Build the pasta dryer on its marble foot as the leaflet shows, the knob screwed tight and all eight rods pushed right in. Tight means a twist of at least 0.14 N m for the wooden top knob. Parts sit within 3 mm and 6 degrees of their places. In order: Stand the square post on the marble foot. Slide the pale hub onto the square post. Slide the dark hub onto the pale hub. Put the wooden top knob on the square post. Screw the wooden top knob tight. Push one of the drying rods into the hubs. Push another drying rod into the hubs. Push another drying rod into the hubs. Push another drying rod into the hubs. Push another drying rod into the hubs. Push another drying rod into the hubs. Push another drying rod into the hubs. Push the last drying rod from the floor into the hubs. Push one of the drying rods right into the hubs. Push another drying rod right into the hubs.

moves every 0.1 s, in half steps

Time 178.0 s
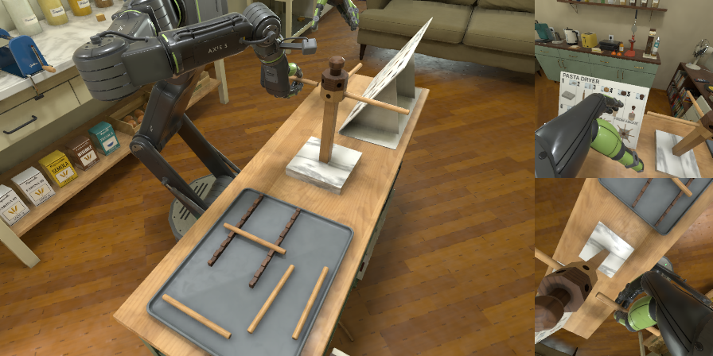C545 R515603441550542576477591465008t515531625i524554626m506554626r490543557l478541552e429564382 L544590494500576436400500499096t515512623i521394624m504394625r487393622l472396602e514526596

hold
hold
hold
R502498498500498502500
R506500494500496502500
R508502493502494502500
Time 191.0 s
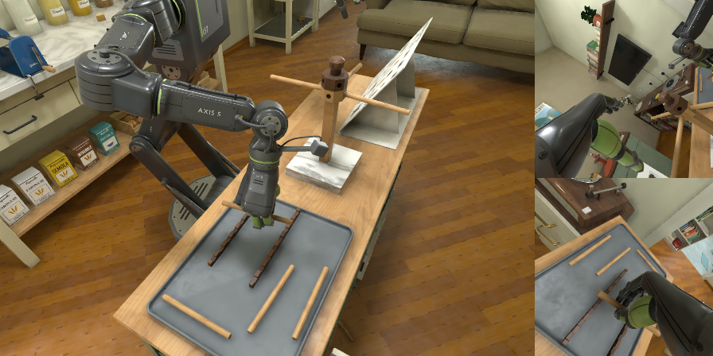C545 R496640364507596528470529409008t515534625i524557626m506557626r489543557l478542552e426569381 L547569464542577451494555583096t515512623i521394624m504394625r487393622l472396602e527543584

R523440536508464503500
R525442538508464503500
R525446538506464502500
R525450538506464502500e518478503
R525452538508464501500e520480503
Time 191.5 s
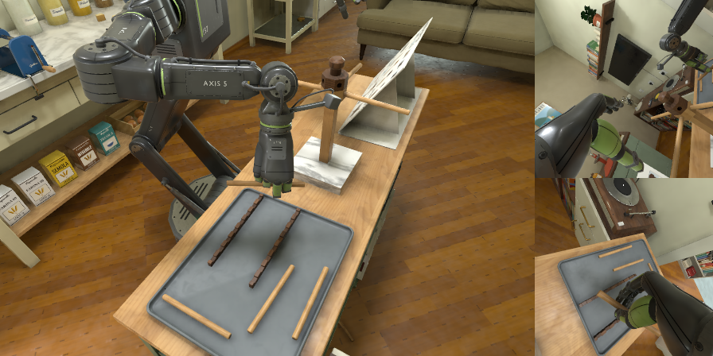C545 R503625374494594534502534406008t515534625i524557626m506557626r489543557l478542552e428564382 L547569464542577452494555583096t515512623i521394624m504394625r487393622l472396602e527543584

R525456538508464501500
R523460538508464503500
R523460538506464502500
R523460538506464502500
R523462540508464501500
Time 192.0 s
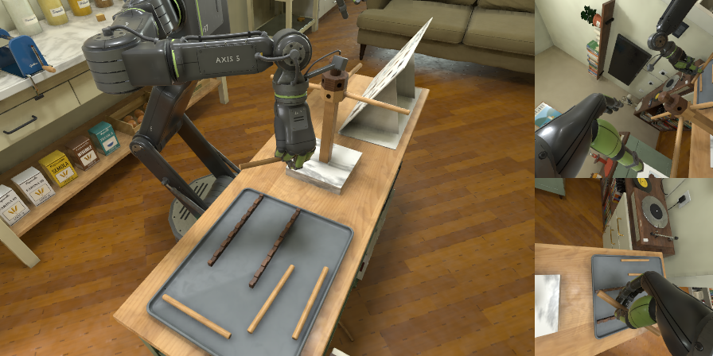C545 R509614384480591536533541415008t515534625i524557626m506557626r489543557l478542552e434561383 L547569464542577452494555583096t515512623i521394624m504394625r487393622l472396602e528542584

R523466538508464501500
R523470538506464502500
R523474540506464502500
R523478540508464501500e531484510
R523478540508464501500t500510497
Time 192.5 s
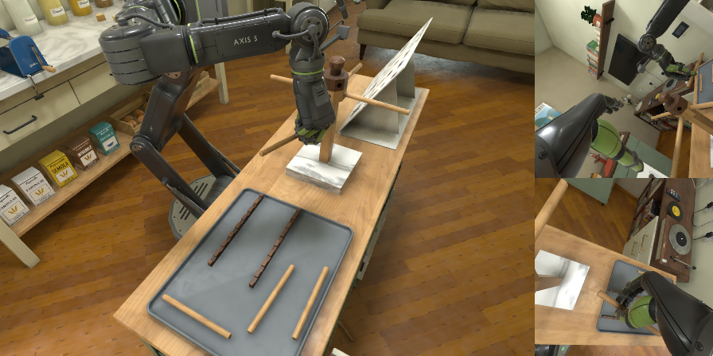C545 R515607393467589533557546432008t515534625i524557626m506557626r489543557l478542552e441558385 L547569464542577451494555583096t515512623i521394624m504394625r487393622l472396602e528542584

R523478540506466502500
R523482540506470502500
R523486540504478502500
R523488540502486500500
R517492535
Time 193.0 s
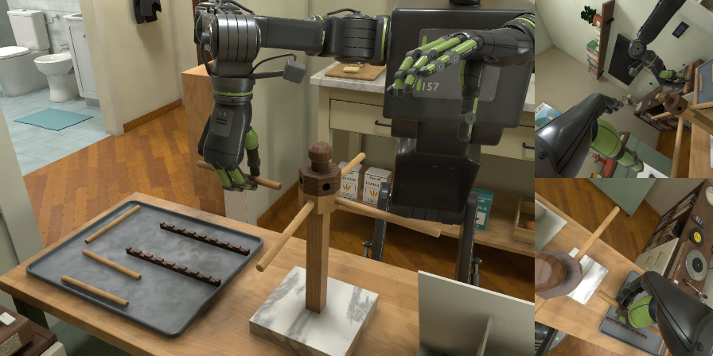C528 R496590417526587543454550427008t515535625i524557626m506557626r489543557l478542552e479543490 L556557393452577458583555506096t515512623i521394624m504394625r487393622l472396602e676530414

R525496490500498500500
R516498495
hold
hold
hold
R508498499500498500500
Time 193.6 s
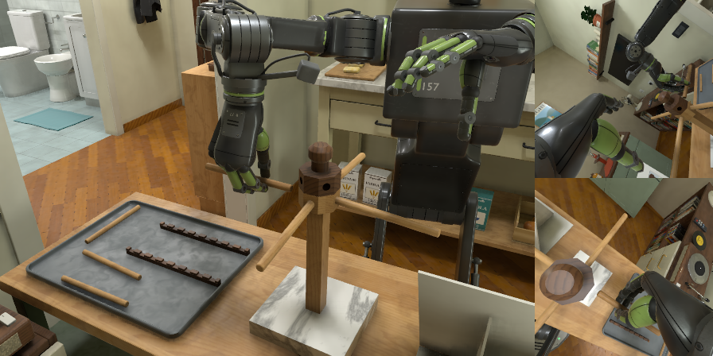C528 R499590415526586543455550426008t515535625i524557626m506557626r489543557l478542552e480543487 L556557393452577458583555506096t515512623i521394624m504394625r487393622l472396602e676530414

R514498495
R518496493500496500500
R516496495
R510498499500498502500
R504498502
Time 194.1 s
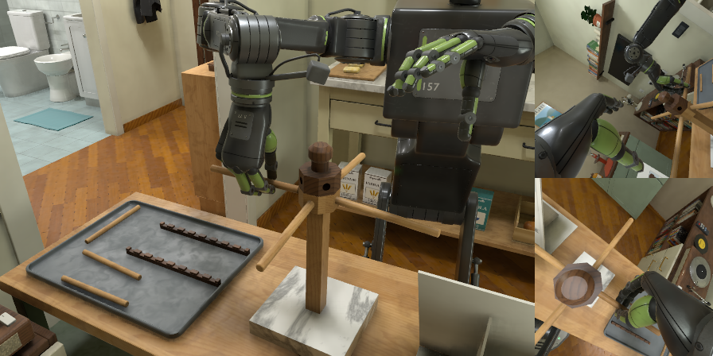C528 R502590414525586544457550425008t515535625i524557626m506557626r489543557l478542552e481543485 L556557393452577458583555506096t515512623i521394624m504394625r487393622l472396602e676530414

hold
hold
hold
R504496500
hold
R506496500
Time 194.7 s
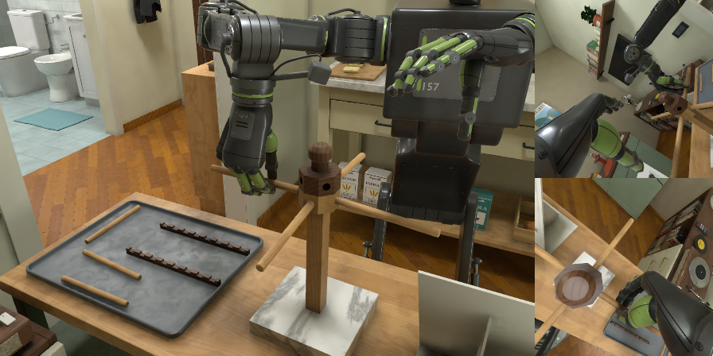C528 R502590414524586544457550425008t515535625i524557626m506557626r489543557l478542552e481543485 L556557393452577458583555506096t515512623i521394624m504394625r487393622l472396602e676530414

R506498500
R506498500
R506498500
R508496499
R508496499
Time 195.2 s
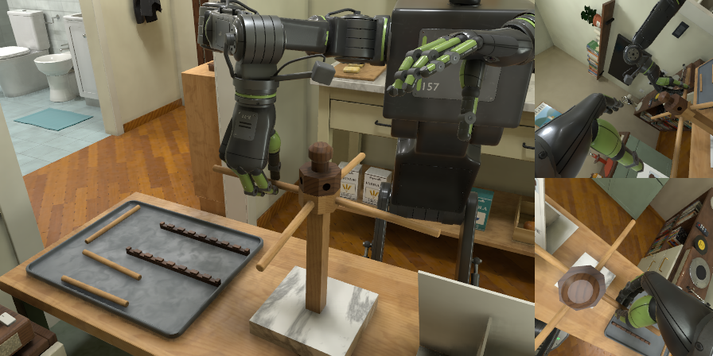C528 R504590413524586544457550425008t515535625i524557626m506557626r489543557l478542552e482543484 L556557393452577458583555506096t515512623i521394624m504394625r487393622l472396602e676530414

R506498500
hold
R504498500
hold
R506496502
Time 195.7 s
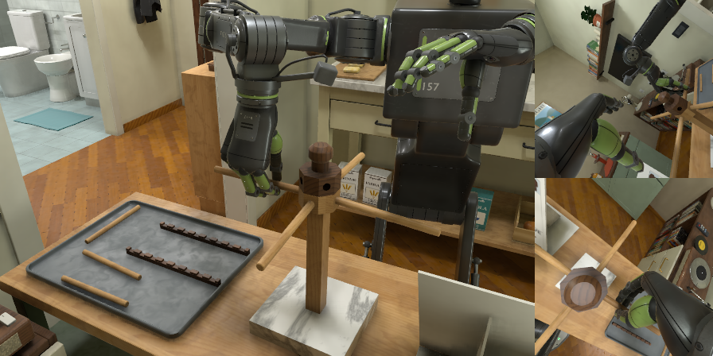C528 R504590412524586544457550425008t515535625i524557626m506557626r489543557l478542552e482543483 L556557393452577458583555506096t515512623i521394624m504394625r487393622l472396602e676530414

R506496502
R506498500
R506498500
hold
R504496502
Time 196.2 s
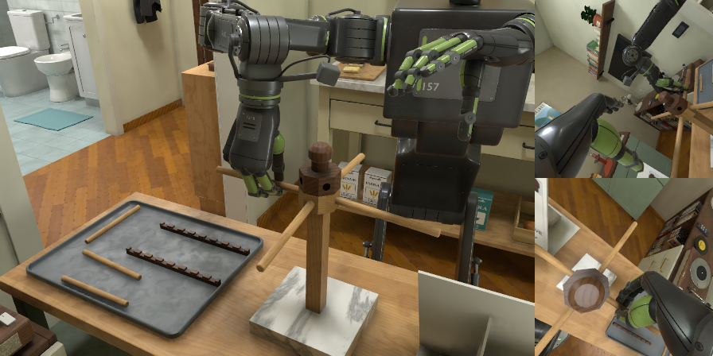C528 R505590412524586544457550425008t515535625i524557626m506557626r489543557l478542552e482543483 L556557393452577458583555506096t515512623i521394624m504394625r487393622l472396602e676530414

R506496500
R506498500
R508498499
R508498499
R510496497
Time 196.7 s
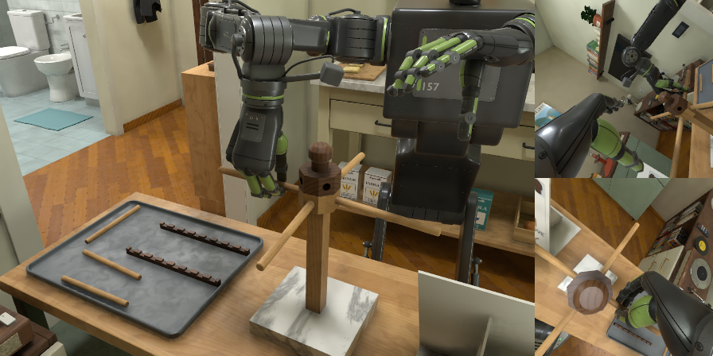C528 R506590411524586544457550425008t515535625i524557626m506557626r489543557l478542552e483543482 L556557393452577458583555506096t515512623i521394624m504394625r487393622l472396602e676530414

R510496497
R510496497
R508496499500500502500
R508496499e507488491
R508496497500500502500e507490491
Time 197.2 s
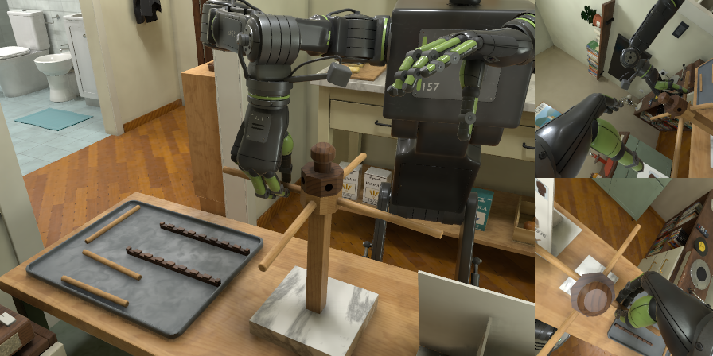C528 R508590410523587544456550425008t515535625i524557626m506557626r489543557l478542552e484541481 L556557393452577458583555506096t515512623i521394624m504394625r487393622l472396602e676530414

R508496497
R510498499
R508498499
R502498502
hold
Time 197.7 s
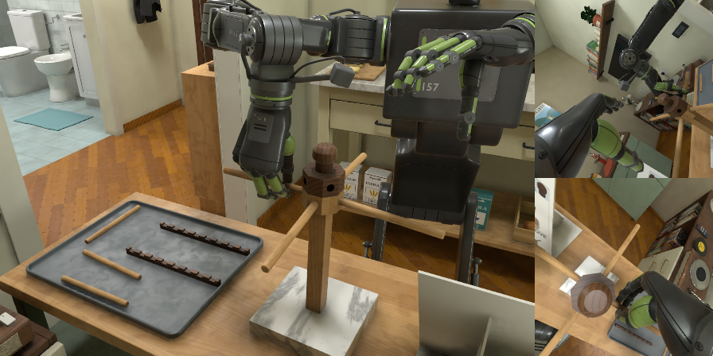C528 R509590410523587544456550425008t514534625i524557626m506557626r489543557l478542552e484541480 L556557393452577458583555506096t515512623i521394624m504394625r487393622l472396602e676530414

hold
Rm500494497
R502496502
hold
Rt501508498m500495498
Rt500504499i500498499m500498499
Rt500499500i500501500m500501500
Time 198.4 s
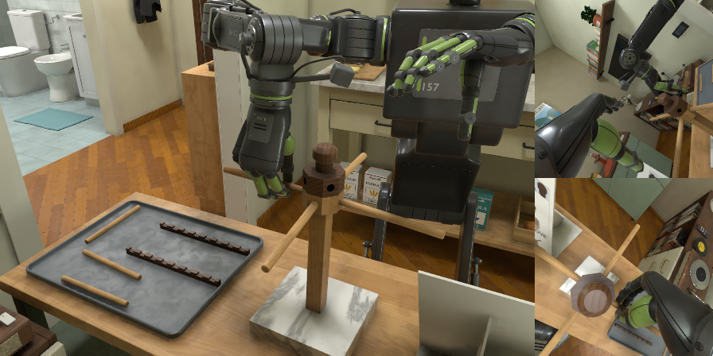C528 R509590410523587544456550425008t514534625i524557626m506557626r489543557l478542552e484541480 L556557393452577458583555506096t515512623i521394624m504394625r487393622l472396602e676530414

Rt500497500i500503500m500503500
Rt500496500i500505500m500505500
Rt500493500i500508500m500508500r500500502l500499501
Rt501496500i500506500m500506500r500500504l501497503
Ri500503500r500500504l500499503
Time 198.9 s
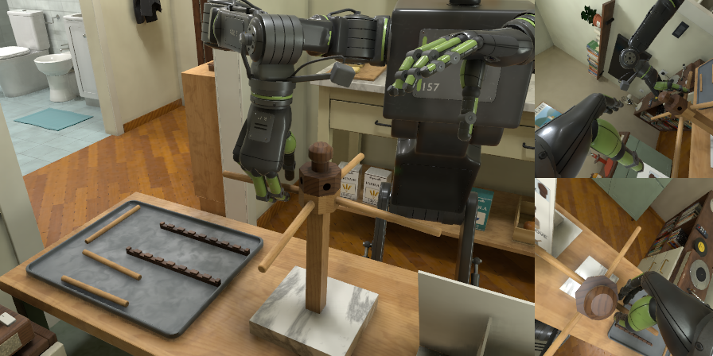C528 R509590410523587544456550425023t514527625i524565626m506565626r490542559l478540553e484541480 L556557393452577458583555506096t515512623i521394624m504394625r487393622l472396602e676530414

Rr500498506l501498503
Rr501498504l501498503
Rr500498503l501499503
R500496502t500501500r500500502
R498492502
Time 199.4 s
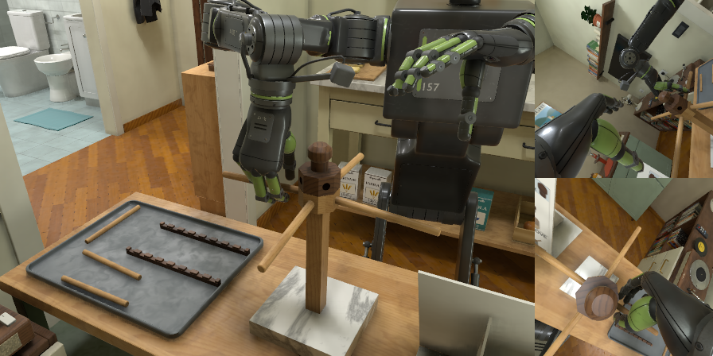C528 R509589410523587544456550425023t515528625i524566626m506566626r490540565l479538558e484541480 L556557393452577458583555506096t515512623i521394624m504394625r487393622l472396602e676530414

R496484496r500500501l500500501
R491474493l500500501
R486468495500504502500
R476468504500510504500
R459476521498516506500
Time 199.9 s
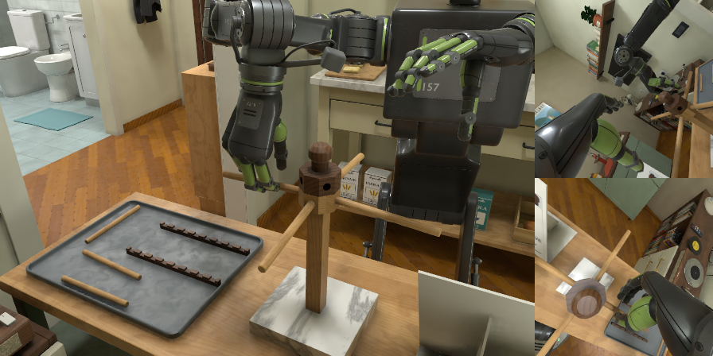C528 R504583409524587544453550427022t515528625i524566626m506566626r490540566l478538559e485539480 L556557393452577458583555506096t515512623i521394624m504394625r487393622l472396602e676530414

R444484540497524508500
R435492554497530510500
R430496561495532512500
R430496561495532512500e476502562
R430496561497532512500
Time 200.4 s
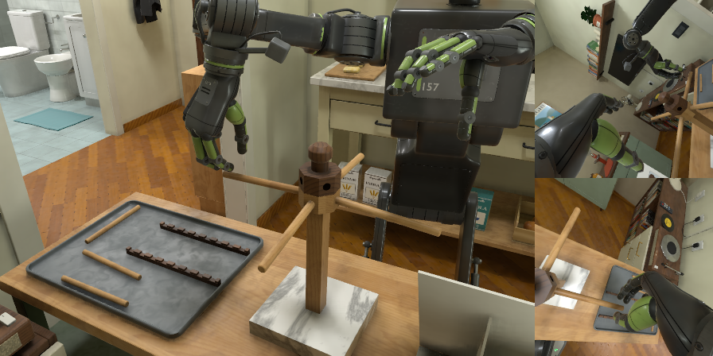C528 R486582423526591533430541442022t515528625i524566626m506566626r490540566l478538559e478540496 L556557393452577458583555506096t515512623i521394624m504394625r487393622l472396602e676530414

R432500559497532512500
R432508561497534512500
R430518561497534512500
R432528561497532512500
R432534563497532512500
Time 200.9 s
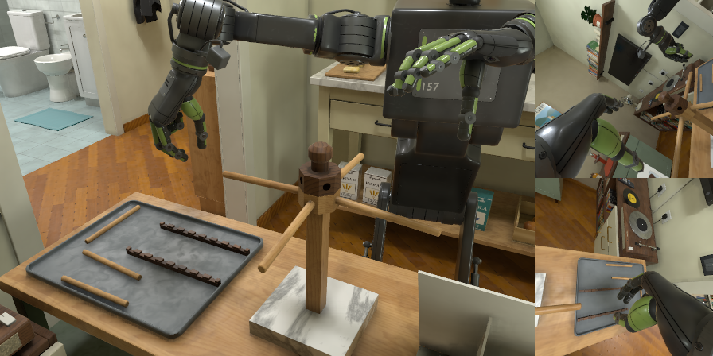C528 R466586439525594522411531466022t515528625i524566626m506566626r490540566l478538559e474546513 L556557393452577458583555506096t515512623i521394624m504394625r487393622l472396602e676530414

R432534561497534512500
R432536561497534512500
R432538561497532514500
R434538558497532514500
R436542558497532512500
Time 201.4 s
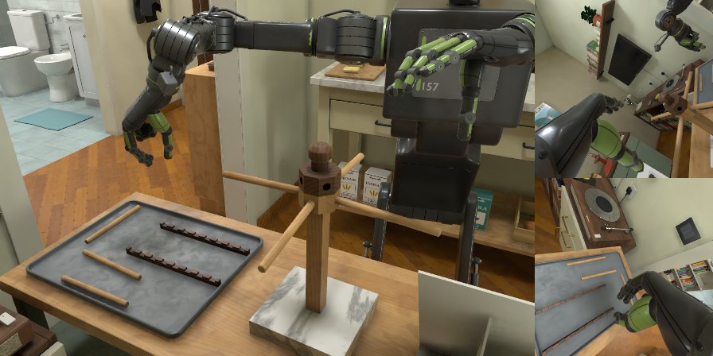C528 R447597455519598512402519496022t515528625i524566626m506566626r490540566l478538559e473553526 L556557393452577458583555506096t515512623i521394624m504394625r487393622l472396602e677530414

R437550556497530510500
R441556552497528510500
R443560552497528512500
R445562552497526512500
R445562550497526510500
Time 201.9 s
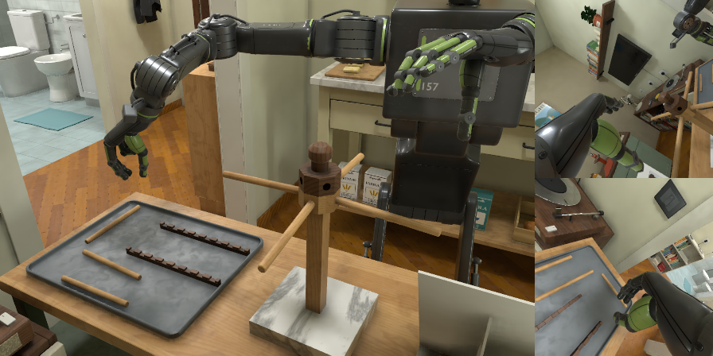C528 R429614470512599505403510522022t515528625i524566626m506566626r490540566l478538559e474557534 L556557393452577458583555506096t515512623i521394624m504394625r487393622l472396602e677530414

R443562550497528510500
R445564550497528512500
R449564547497526512500
R456560539497520508500
R468556530498516506500
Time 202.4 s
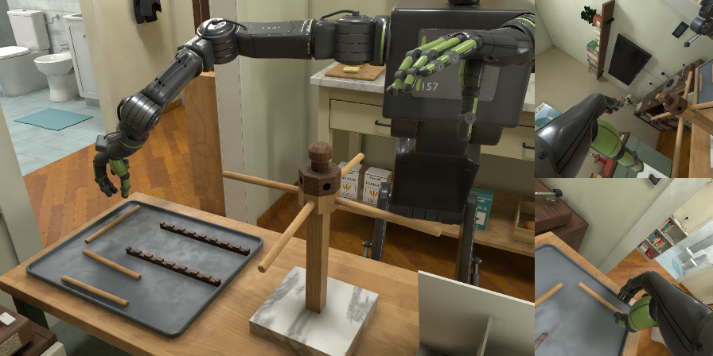C528 R414633482504600500411503545022t515528625i524566626m506566626r490540566l478538559e474559533 L556557393452577458583555506096t515512623i521394624m504394625r487393622l472396602e677530414

R481544519498510506500
R495530508
R502514504
R504502502500502500500
hold
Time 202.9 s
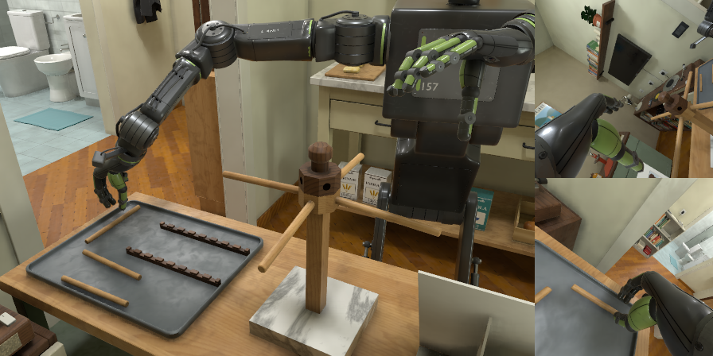C528 R411641485501600499413502550022t515528625i524566626m506566626r490540566l478538559e474560530 L556557393452577458583555506096t515512623i521394624m504394625r487393622l472396602e677530414

hold
R502506498500498500500
R502518496
R502528498
R502532500500498502500
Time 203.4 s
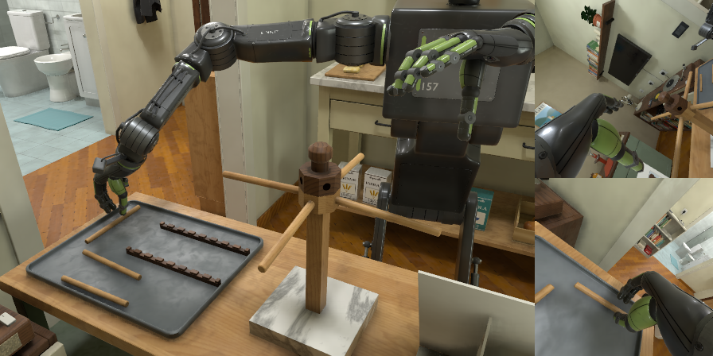C528 R411644484502600499413502549022t515528625i524566626m506566626r490540566l478538559e473561527 L556557393452577458583555506096t515512623i521394624m504394625r487393622l472396602e677530414

R502530500
R502522500
R504512502
R504506502
Rt500500499
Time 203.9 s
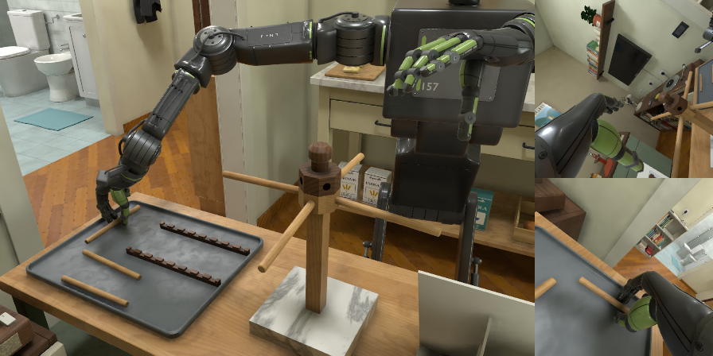C528 R411650483501600499413501549022t515529625i524566626m506566626r490540566l478538559e473562524 L556557393452577458583555506096t515512623i521394624m504394625r487393622l472396602e677530414

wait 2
Rt500499500
hold
R502502502
R502504502
hold
Rm500500499
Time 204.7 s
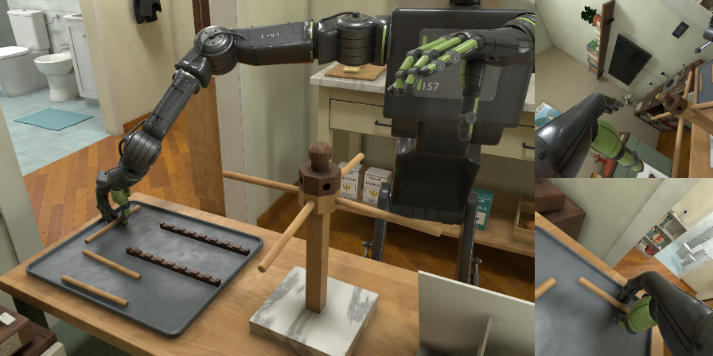C528 R411651483501600499413501549022t515528624i524565625m506565625r490540566l478538559e473563524 L556557393452577458583555506096t515512623i521394624m504394625r487393622l472396602e676530414

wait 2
Rt500504500i500495500m500496500
hold
Rt500505500i500495500m500496501
Rt500505500i500494500m500496501
Ri500494499m500496500
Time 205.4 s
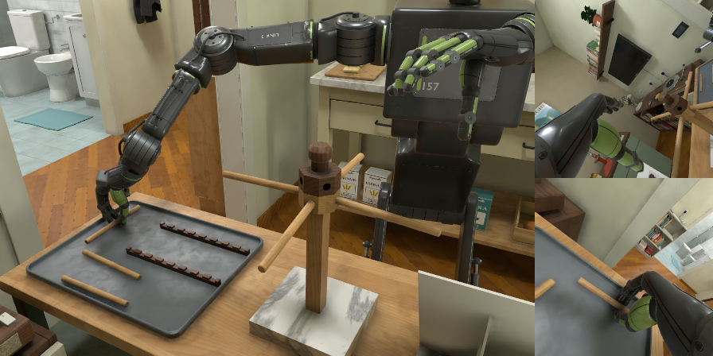C528 R410651484500600499413501549016t515531624i524562626m506561625r490540566l478538559e473563524 L556557393452577458583555506096t515512623i521394624m504394625r487393622l472396602e676530414

R506504500500500498500t500505500i500493500m500494500
R506504500t500505500i499492499m500494500
Rt500501500i499497500m500499500
Rt500505498i499497498m500498498r500500499
Rr500500497l501501498
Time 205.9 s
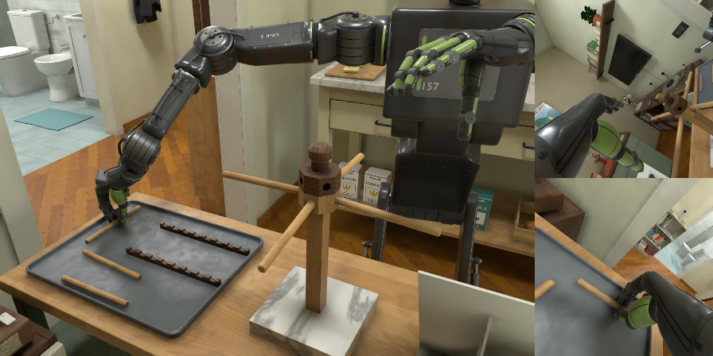C528 R410650484500600499413501549009t515534625i524557626m507557626r490540566l478538559e473562524 L556557393452577458583555506096t515512623i521394624m504394625r487393622l472396602e676530414

Rt501508498i499495498m499496498
Rt501507499r500500497l501500497
Rr500500497l500500498
hold
hold
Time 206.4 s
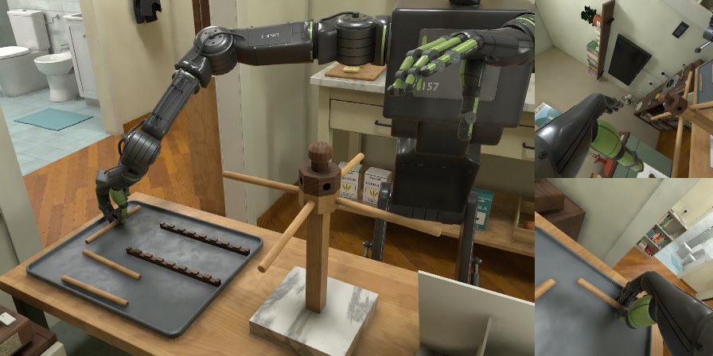C528 R411650484501600499413501549007t515535625i524557626m506557625r490540561l479539555e473562524 L556557393452577458583555506096t515512623i521394624m504394625r487393622l472396602e676530414

R504502502t501506498r500501499l500501499
R504496502
R504490500
R504482500
R504476502
R504476502
